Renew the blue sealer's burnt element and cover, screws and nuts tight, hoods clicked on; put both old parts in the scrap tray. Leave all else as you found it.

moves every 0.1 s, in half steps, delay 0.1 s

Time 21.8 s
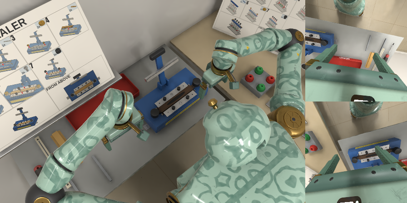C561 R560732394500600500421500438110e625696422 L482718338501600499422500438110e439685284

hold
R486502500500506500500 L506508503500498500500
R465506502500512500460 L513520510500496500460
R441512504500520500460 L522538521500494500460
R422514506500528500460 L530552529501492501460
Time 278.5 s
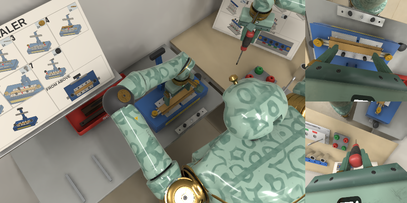C561 R594710436500600500404500530029e661674418 L531758398501600500424501435103e480681351

L564534429
L554548438499500502500
L541548453
L526536472500500500500
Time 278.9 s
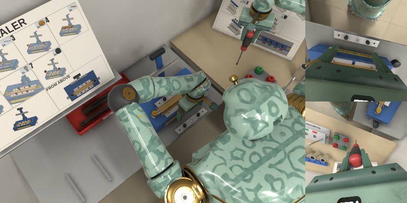C561 R594710436500600500404500530029e661674418 L543766384499600501424500435103e483683353

L513518485
hold
L501500498
hold
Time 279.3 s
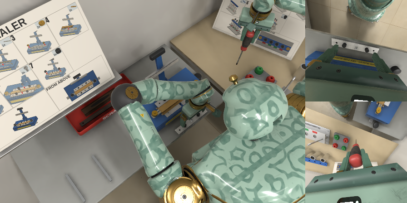C561 R594710436500600500404500530029e661674418 L546769381500600501424500435103e484686356

hold
L500514500
L502528501
L502534501
L500530500
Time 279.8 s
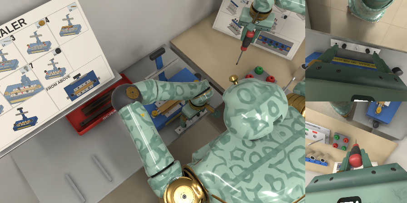C561 R594710436500600500404500530029e661674418 L546772381500600501424500435103e485687356

L498522499
L498512499
hold
hold
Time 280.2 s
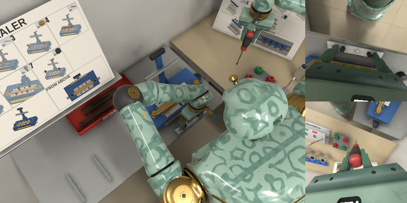C561 R594710436500600500404500530029e661674418 L546777382500600501424500435103e485691357

L501500498500500500460
L501500498500500500460
L501498498500500500460
L500498500500500500490
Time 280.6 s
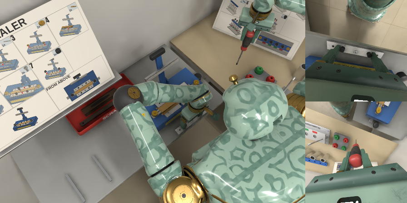C561 R594710436500600500404500530029e661674418 L546777382500600501424500435093e485691358

L500498500500500500490
L500500500500500500490
hold
hold
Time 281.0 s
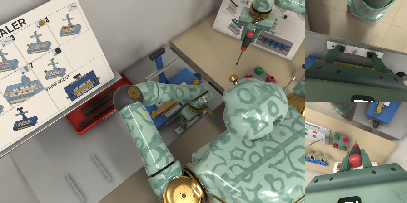C561 R594710436500600500404500530029e661674418 L546777382500600500424500435092e485691358

L500498497
hold
hold
hold
L500482500
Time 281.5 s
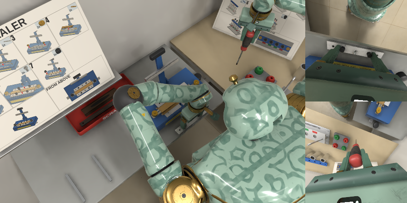C561 R594710436500600500404500530029e661674418 L546777382500600500424500435092e485691357

L499462502
L492442506
L486432514498500499500
L477434525
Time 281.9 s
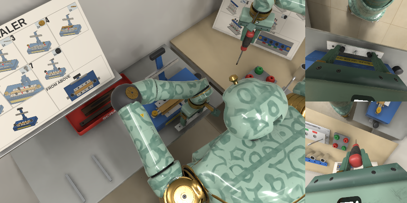C561 R594710436500600500404500530029e661674418 L545769383500600501424500435092e484686356

L468444533
L460462542
L457478545
L467490537
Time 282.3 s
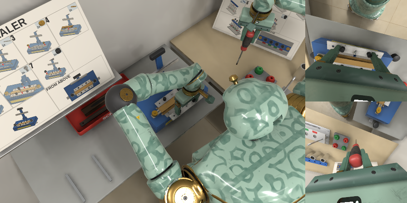C561 R594710436500600500404500530029e661674418 L537759390501600500424500435092e481680351

L477496525
L488498511
hold
hold
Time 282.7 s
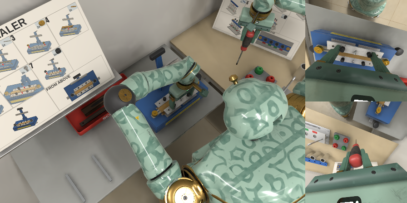C561 R594710436500600500404500530029e661674418 L533758395500600500424500435092e480680351

hold
L500508500
L500516500
L500520497
L500520497502500501500
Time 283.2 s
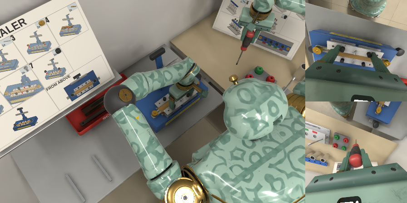C561 R594710436500600500404500530029e661674418 L533760395500600500424500435092e480681351

L501516498
L500510500
hold
hold
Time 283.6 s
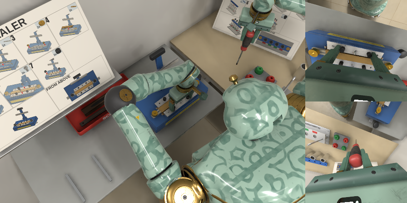C561 R594710436500600500404500530029e661674418 L533763395500600500424500435092e480683352

hold
L501500498499500502511
hold
L501500498500500500500
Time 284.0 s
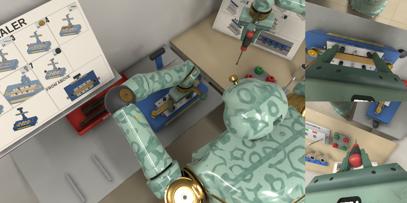C561 R594710436500600500404500530029e661674418 L533763395499600500424499435103e481683352

hold
L500494500
L500486500
L501480498
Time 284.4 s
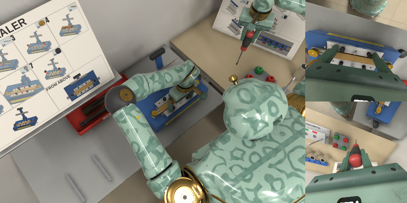C561 R594710436500600500404500530029e661674418 L533763395500600500424500435103e481683352

L500476497
L500480497500492500500
L501490498498478499500
L504498498498468499460
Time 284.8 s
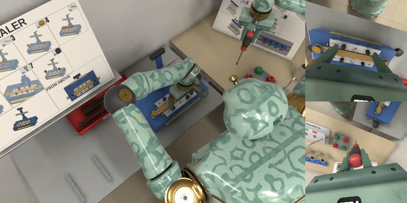C561 R594710436500600500404500530029e661674418 L533759395500600500427500432103e481681351

L504500498498466499460
L504500498498466499460
L504502498498466499464
L501502498500472500500
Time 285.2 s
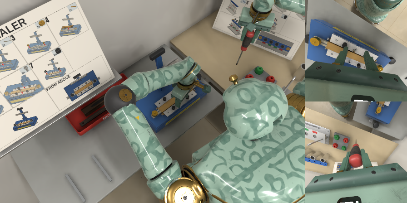C561 R594710436500600500404500530029e661674418 L534759395501600499446499416033e481682351

L501504498
L501502498500496500500
hold
hold
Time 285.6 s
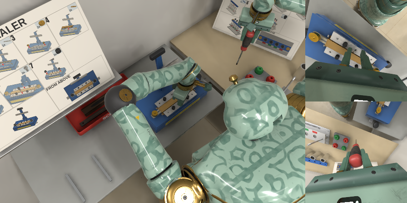C561 R594710436500600500404500530029e661674418 L534760395501600498455499411027e481682352

L498504499
L497508497
L498512499
L500514497
